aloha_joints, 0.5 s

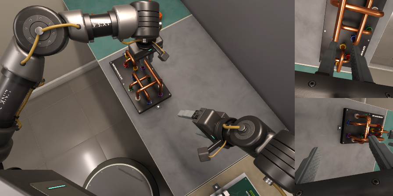R joints 123 50 -107 128 -48 20 10, 446 -164 1145, 10 55 -83, 14 82 56, 79. L joints 113 -1 -121 63 -72 34 30, 621 77 1062, 0 1 -100, -83 55 0, 24. Torso joints 761. Base. Camera 271 -113 1745, 30 16 -94, 44 -90 -2
[1.967, -0.020, -2.113, 1.106, -1.258, 0.594, 0.522, 0.22, 2.150, 0.872, -1.861, 2.231, -0.838, 0.352, 0.167, 0.72, 0.761, 0.000, 0.000, 0.000]

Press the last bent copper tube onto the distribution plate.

[2.096, 0.084, -2.152, 1.273, -1.226, 0.654, 0.559, 0.74, 2.277, 0.952, -1.897, 2.263, -0.995, 0.482, 0.099, 0.72, 0.761, 0.000, 0.000, 0.000]
